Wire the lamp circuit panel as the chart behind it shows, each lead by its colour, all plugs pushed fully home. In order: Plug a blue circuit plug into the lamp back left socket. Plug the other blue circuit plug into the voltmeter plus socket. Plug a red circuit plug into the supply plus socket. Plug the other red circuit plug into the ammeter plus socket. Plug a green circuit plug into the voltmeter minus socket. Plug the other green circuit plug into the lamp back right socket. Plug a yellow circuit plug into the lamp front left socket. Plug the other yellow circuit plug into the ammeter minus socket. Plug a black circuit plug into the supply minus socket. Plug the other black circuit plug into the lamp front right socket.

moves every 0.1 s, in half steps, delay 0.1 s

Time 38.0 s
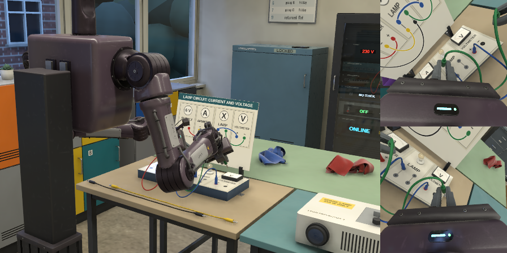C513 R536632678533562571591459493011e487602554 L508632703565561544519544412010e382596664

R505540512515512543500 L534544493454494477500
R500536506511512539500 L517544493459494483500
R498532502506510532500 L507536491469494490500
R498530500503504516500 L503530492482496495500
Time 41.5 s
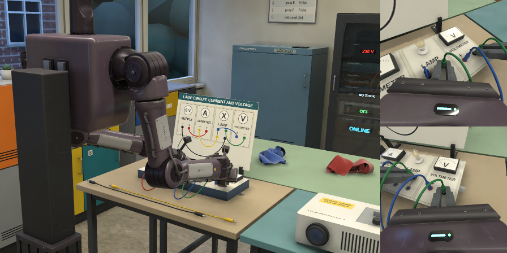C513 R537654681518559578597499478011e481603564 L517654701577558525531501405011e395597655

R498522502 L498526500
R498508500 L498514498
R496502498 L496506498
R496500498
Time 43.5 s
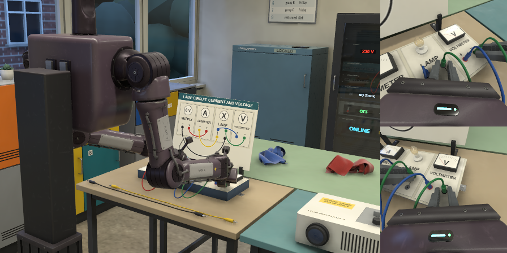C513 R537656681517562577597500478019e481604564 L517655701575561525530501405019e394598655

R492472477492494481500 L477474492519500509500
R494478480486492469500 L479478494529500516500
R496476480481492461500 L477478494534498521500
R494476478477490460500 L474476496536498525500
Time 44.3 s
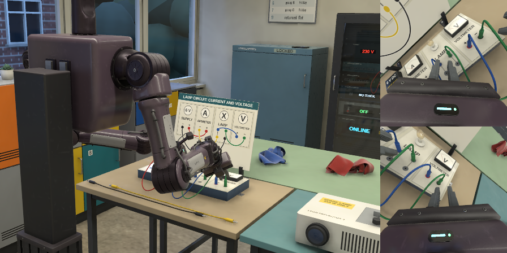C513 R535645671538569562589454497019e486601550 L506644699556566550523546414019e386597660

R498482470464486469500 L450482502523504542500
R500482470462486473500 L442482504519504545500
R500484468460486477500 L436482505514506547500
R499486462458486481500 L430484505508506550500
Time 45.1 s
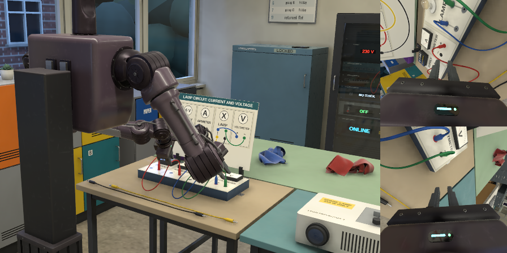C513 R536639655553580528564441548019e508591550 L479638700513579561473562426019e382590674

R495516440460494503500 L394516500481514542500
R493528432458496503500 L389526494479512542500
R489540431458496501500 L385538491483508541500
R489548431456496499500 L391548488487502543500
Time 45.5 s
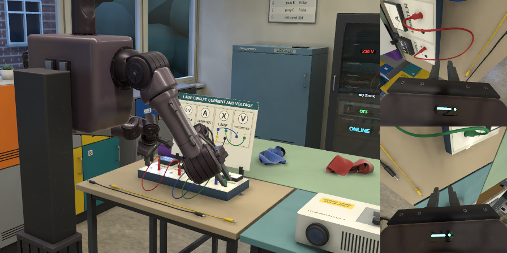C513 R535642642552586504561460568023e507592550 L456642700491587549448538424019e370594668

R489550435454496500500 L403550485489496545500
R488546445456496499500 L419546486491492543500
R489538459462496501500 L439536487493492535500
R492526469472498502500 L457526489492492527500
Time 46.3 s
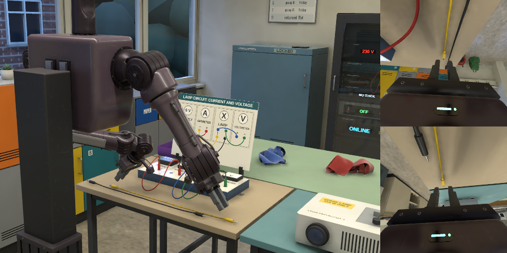C513 R532658623551578464558500582023e506593555 L427657695448578535443499418019e368596663

R498498498500500500500 L498498498
hold
R500502498 L496502500
R506510494500498500500 L490512507502498500500
R513518489500496500500 L487520511
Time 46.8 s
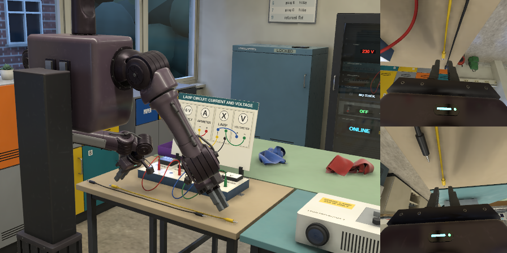C513 R532658623551578464558500582023e506593555 L427657695448578534443499418019e368596663

R517526487 L483526511502500498500
R515528487 L483528511
R511524489 L485526507
R508518493502498500500 L490522505
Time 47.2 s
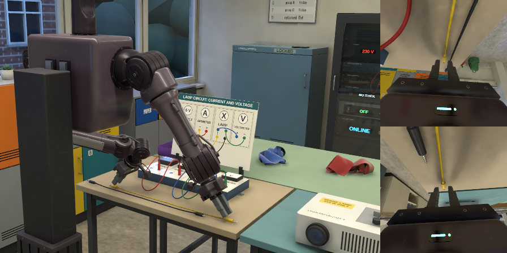C513 R535664621551578465556501583023e507593554 L424663698448578535444500417019e366596663

R504512496 L494514502
R500508498 L498508500
hold
hold
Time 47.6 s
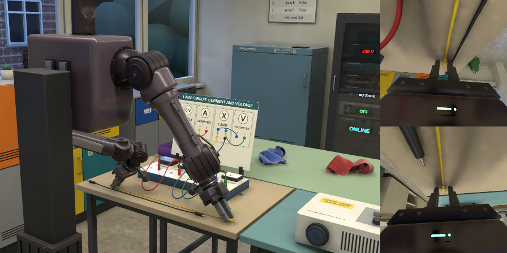C513 R536667620552578466555500583023e507593554 L423667699448578535444500417019e366597662

R498498500500500500477 L498498498500498500481
hold
R500498498
hold
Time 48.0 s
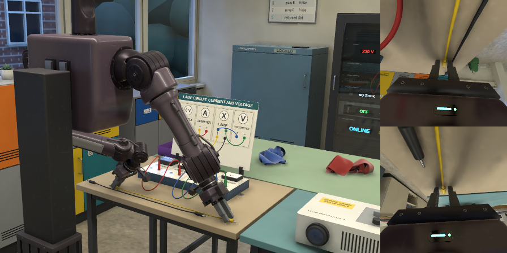C513 R536667620552578466555500583023e507593554 L423667699448578535445500417019e367597662

hold
hold
L498500500
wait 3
R496478498506500500500 L500480496502502494500
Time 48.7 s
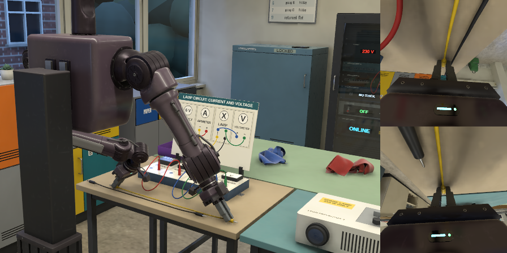C513 R537667620552578466555500583011e507593554 L423667699448578535445500417011e367597662

R492458499514500499500 L502458494503504488500
R486438501524502500500 L501438490506506477500
R483422507534502503500 L505424488508506467500
R474408526544502503500 L519410490511506459500
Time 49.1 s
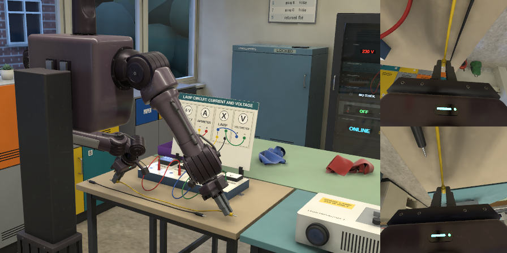C513 R535659620551582474556491582011e507591547 L423659698457582538443508418011e359595662

R466404551550502502500 L534404495513504455500
R460414577552504500500 L548414504517502455500
R457428596554504498500 L561430511521498454500
R458444604554504498500 L570446521520496452500
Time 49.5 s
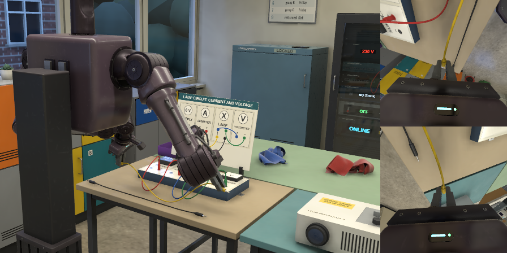C513 R528639631550587505558463573011e505589538 L430639697487587548447535422011e348590664

R456458606554502502500 L574458526516494451500
R456470606553502508500 L575468530512492449500
R458476604551504514500e501514542 L575474532508492447500
R458482602550504520500 L575482534502492448500e516528473
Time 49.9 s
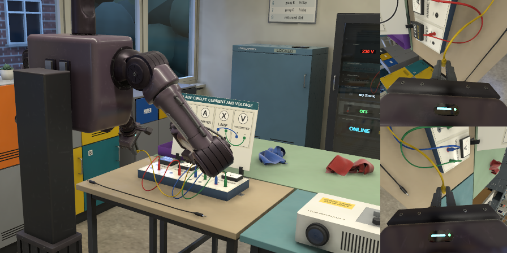C513 R519629655549579537561438550011e515585547 L447629703516580559469560426011e348585671

R459488599546504525500 L575488534494490448500e523550440
R463496593542506529500 L569496535488488449500e532556423
R467502587539506535500 L565502535484488449500
R470512579533506540500 L559512532478488454500
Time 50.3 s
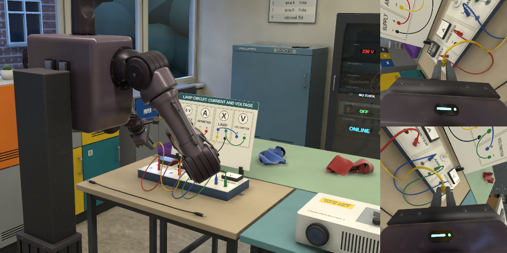C513 R511626677538569561574438525011e505594555 L464626711541570558501564423011e353594661

R473520570527508542500 L552520528473488456500
R477528560523510542500 L544530523467486458500
R478536550519510545500 L536538519463486463500
R483542535514510547500 L525546510461486467500
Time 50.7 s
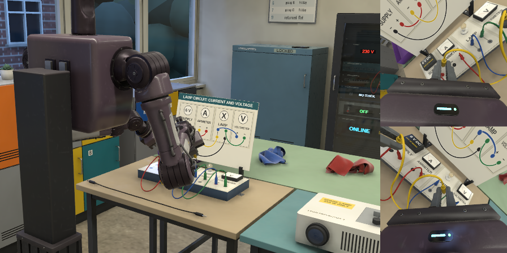C513 R505630693522564574591460508011e488602562 L476630718558564550528542414011e365602647

R486548523509510545500 L516548505462484469500
R491546511507510540500 L508546499466486477500
R494540504504508530500 L502538496473490482500
R494534500501504518500 L500532496483496489500
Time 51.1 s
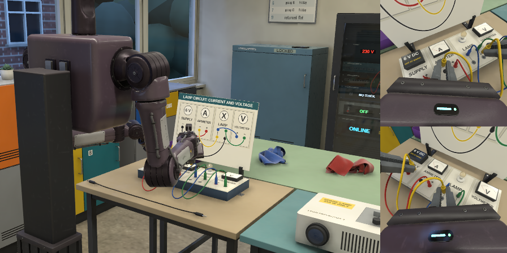C513 R502640700507562578600492498011e478604569 L481640720568562539544509411011e375604640

R494528500500502506500 L500530496
R498516500 L500516498
R500504498
hold
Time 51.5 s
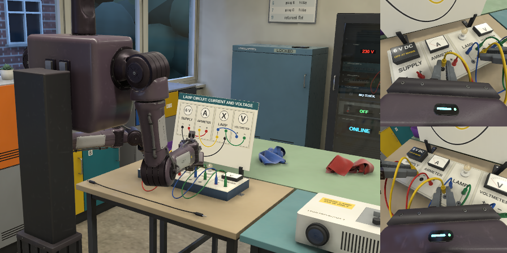C513 R502646700504562579600500495011e476604570 L481646720570562536546500411011e376604640

hold
hold
hold
L500500498
hold
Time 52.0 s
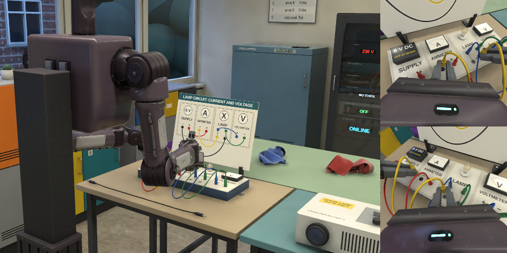C513 R502647700504562579600499495011e476604570 L481646720570562536546500411011e376604640

hold
hold
hold
R500510496 L500508498
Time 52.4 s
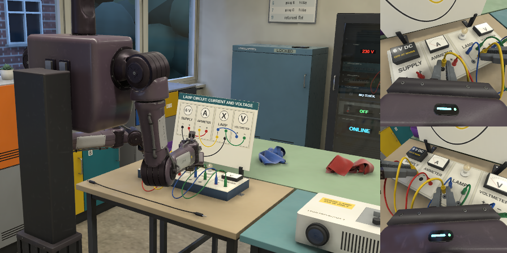C513 R502647700504562579600499495011e476604570 L481646720570562536546500411011e377604640

R502520494 L500520498
R502522494 L500522500
R500520496 L500520500
R498518498 L500518498
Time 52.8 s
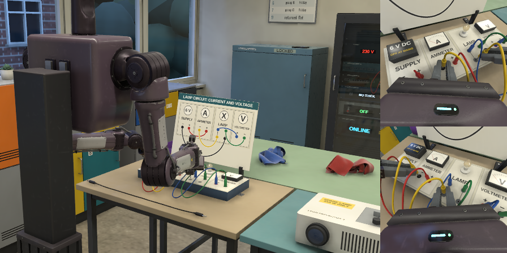C513 R502651699504562579600499495011e476604570 L481651720570562536545500411011e377604640

R498518498 L498520496
R500524496 L496528496
R500526494 L496528496
R499526492 L494526494
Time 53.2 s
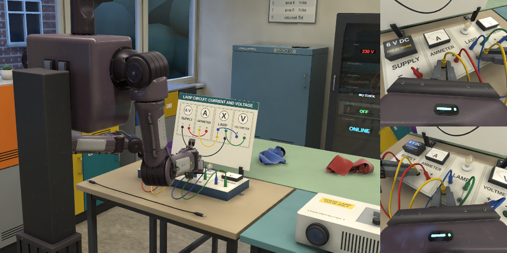C513 R502654699504561579600499495011e476604571 L481654720571560536546500411011e377604640

R499528488 L491530493
R499530490 L494530494
R500528494 L496528496
R500528498 L500522496
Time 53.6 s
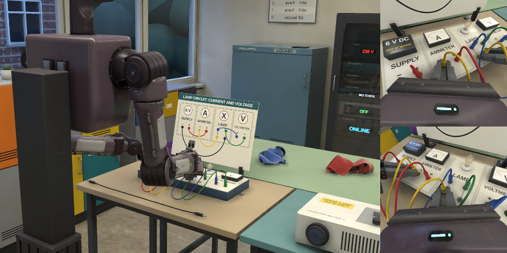C513 R502655699504558581600499495011e476604570 L481655720572559537546500411011e377604641

R500520500 L502516498
R500510498 L502512498
R500504496 L500506498
hold
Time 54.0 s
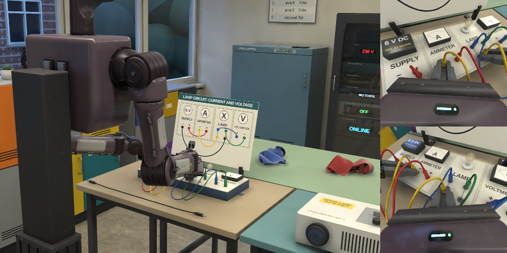C513 R502656700504560580600499495011e477604571 L481655720571560536546500411011e378604641

hold
R500498498500500500500 L500498498500500500500
hold
hold
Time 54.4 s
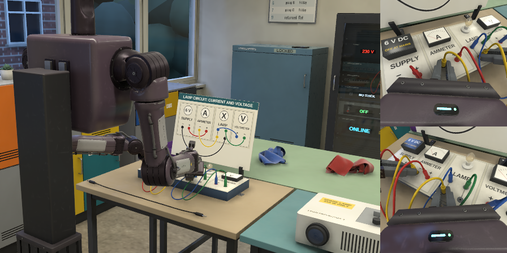C513 R502656700504561579600500495011e476604571 L481655720571561536546500411011e378604641

hold
R500498498500500500510 L500498498500500500510
R500498498500500500508 L500498498500500500508
hold
hold
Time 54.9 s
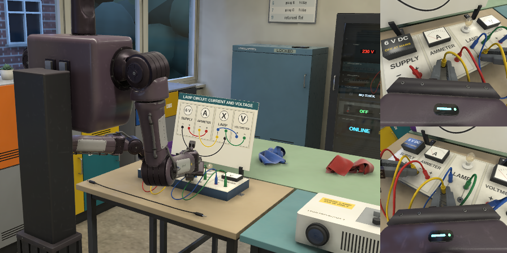C513 R502656700504561579600500496012e476604571 L481655720571561536546500411020e377604641

hold
R497488488498500498500 L491488493500500502500
R496476476498500496500 L481474487502500504500
R496474474497496486500 L479472486511502509500
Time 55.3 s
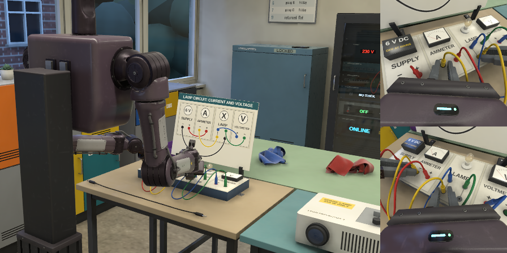C513 R502654698504561579600499495019e476604570 L480654719570562536546500411019e377604640

R496478478494490472500 L483476489519506519500
R498478480491486461500 L483478489526508526500
R500478480489484455500 L481478491530508530500
R500478478487484455500 L477480492529510532500
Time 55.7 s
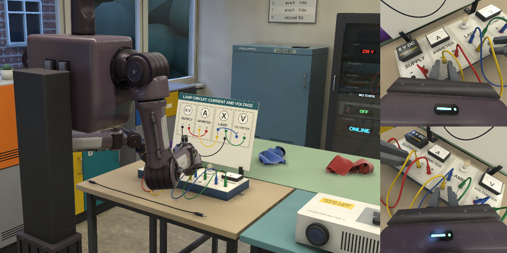C513 R502649693513564576597475505019e479604563 L476648717562566543540522411019e371604639

R500478476485482455500 L473480490527512534500
R500480474481482455500 L469478492525512534500
R500480472477484456500 L467480492523512536500
R502480472475484458500 L465482495519512539500
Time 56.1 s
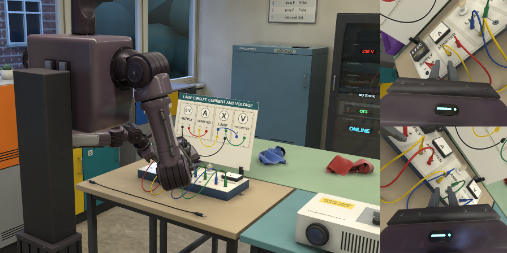C513 R502644688525567569581446523019e488602559 L470644716548570552522548415019e363602645

R504482470473482462500 L460482495517512539500
R504484468467484464500 L455482493513512539500
R503486464463484467500 L451484494509512541500
R505486460462484471500 L444486496505512542500
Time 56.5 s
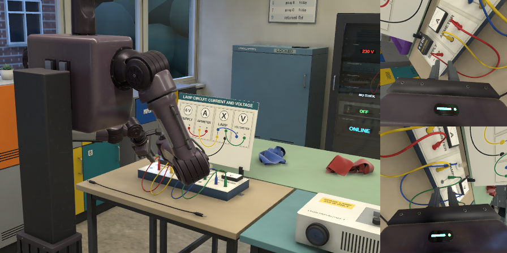C513 R503641682536572559561434543019e500598562 L462641714533575557501560420019e358598656

R507488455458488477503 L437488495501512542503
R506492449453490484500 L427492494497510542500
R508498441449494492504 L417496494493508543504
R507506429450502502500 L405508491487504543500
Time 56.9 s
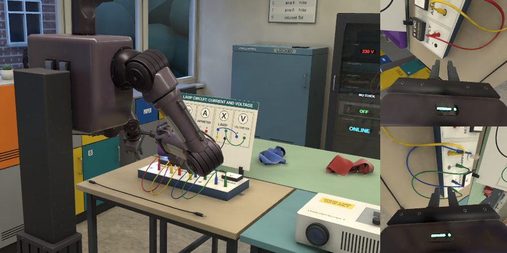C513 R504639671545582535543446573019e510592567 L446638714510583555471555422020e353593663

R504516419453510510500 L393518486483500543500
R501534412459516509500 L386534483483498543500
R501548408462520503500 L386548483485498545500
R500554416461518493500 L398552484488500547500
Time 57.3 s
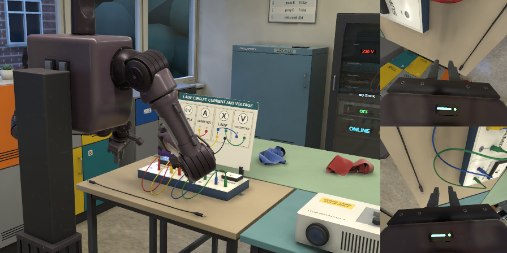C513 R505644652542591502551475582023e505595565 L422644711482587545456533417023e347593658

R499554428461512485500 L417550484488504547500
R500544446465508485500 L437542489485506541500
R499532460469504490500 L455532489486506533500
R498520470475502494500 L469522490490504523500
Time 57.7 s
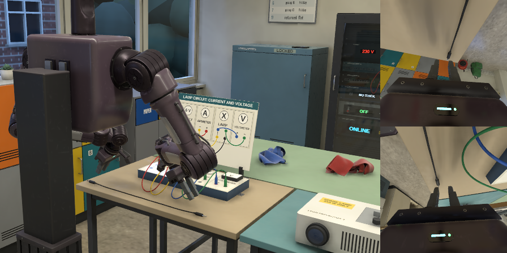C513 R505655638549583473556493582023e505595568 L405654708455581537446508416023e345592659

R496512478484502497500 L479512492493502515500
R497506488492502499500 L490506495494500506500
L498502496498500502500
L500498498
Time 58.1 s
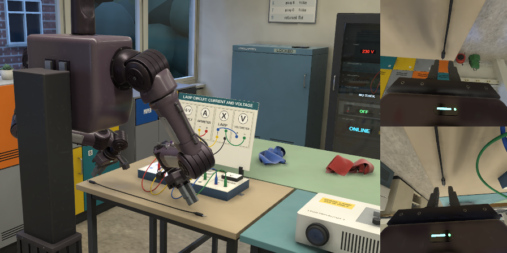C513 R505658635551578464557501582023e504596571 L401657707448578534444499417023e347593659

hold
hold
hold
R506508494 L492508503
R513518489502500502500 L486518507502502498500
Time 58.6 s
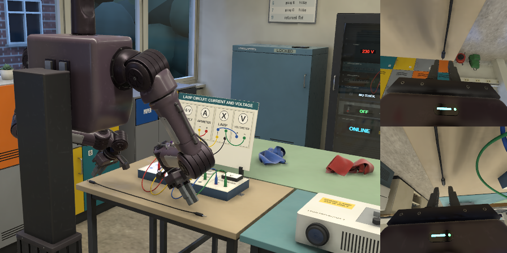C513 R505658635551578464557501582023e504596571 L401657707448578534444499417023e347592659

R517526487 L483526511
R517528487 L483530511500500498500
R513526489502500500500 L485528507500500498500
R509522491 L488524505
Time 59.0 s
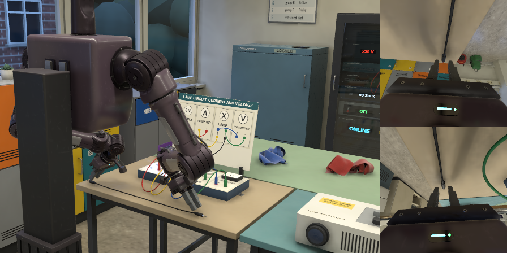C513 R508663633550579464557501582023e503596568 L398663710449579535443500418023e346592659

R506514494 L494516502
R504510498 L498510500
hold
hold
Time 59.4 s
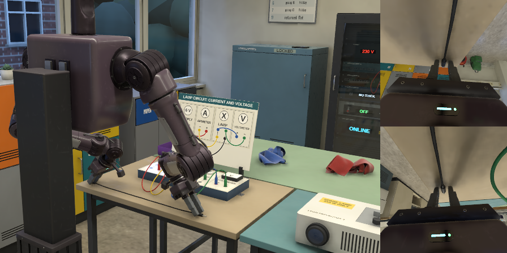C513 R510667632550579465557500582023e503596568 L396667711449579535443500418023e346592659

R498498498500500500477 L500500498500500500477
hold
hold
hold
hold
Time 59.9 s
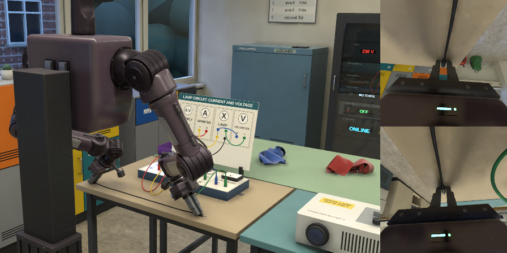C513 R510667632550579465557500582012e503596568 L396667711449579535443500418011e346592659

R500500498
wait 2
R498482498506500500500 L500482496502502496500
R494462498512498501500 L502464494503502490500
R490444499522496504500 L503444490507502481500
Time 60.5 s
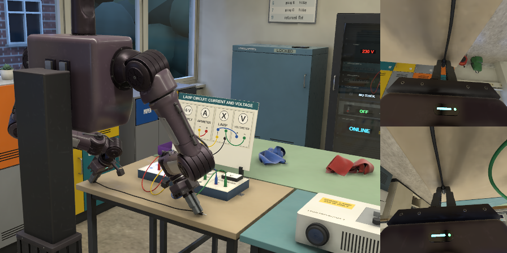C513 R510664632550580467557498582011e504596567 L397664711451580536443502418011e344592659

R488430501533496506500e535478453 L507428487510502473500
R487414509541498507500 L515412489513502463500
R488404523547500508500 L525404492517502459500
R493410539546500504500 L540410501521498456500
